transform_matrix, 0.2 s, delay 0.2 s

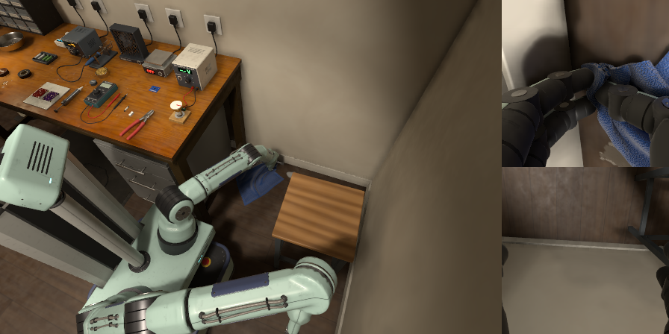R 612 42 733, 0 0 -100, 0 100 0, 152, tips 0 -92 177, 15 90 178, -15 90 178. L 219 954 33, -4 51 -86, -1 -86 -51, 0, tips 0 20 174, 15 0 177, -15 1 176. Camera 578 -98 1588, -26 50 -82, 92 39 -5
right matrix: -1.000 0.001 0.000 0.612 0.001 1.000 -0.001 0.042 0.000 -0.001 -1.000 0.733; gripper: 0.152; thumb: 0.000 -0.092 0.177; index: 0.015 0.090 0.178; middle: -0.015 0.090 0.178
left matrix: 0.999 -0.011 -0.043 0.219 0.013 -0.858 0.514 0.954 -0.043 -0.514 -0.857 0.033; gripper: 0.000; thumb: 0.000 0.020 0.174; index: 0.015 0.000 0.177; middle: -0.015 0.001 0.176

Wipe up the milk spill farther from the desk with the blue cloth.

right matrix: -1.000 0.001 0.001 0.612 0.001 1.000 0.000 0.042 -0.001 0.000 -1.000 0.733
left matrix: 0.989 -0.134 0.059 0.291 -0.145 -0.848 0.510 0.953 -0.018 -0.513 -0.858 0.033; thumb: 0.000 -0.002 0.164; index: 0.015 0.019 0.166; middle: -0.015 0.019 0.166
